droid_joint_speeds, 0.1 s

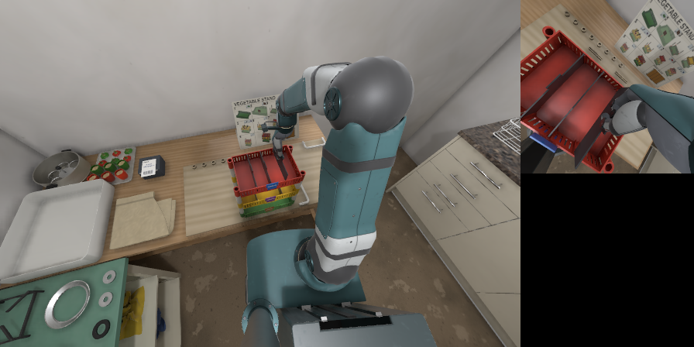R joints -6 20 113 49 -2, 449 58 341, -62 -10 -78, 77 12 -63, 0, tips 20 55 115, 20 41 64, 5 42 112. Torso joints 817. Base. Head -4 58. Camera 9 169 935, 53 -3 -84, -6 -100 0

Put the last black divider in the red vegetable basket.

[0.01, 0.03, 0.10, -0.19, 0.08, 1.00, 0.000, 0.000, 0.000, 0.000, 0.000, 0.000, 0.000, 0.000, 0.000, 0.000, 0.000, 0.000, 0.00, 0.00, 0.00]
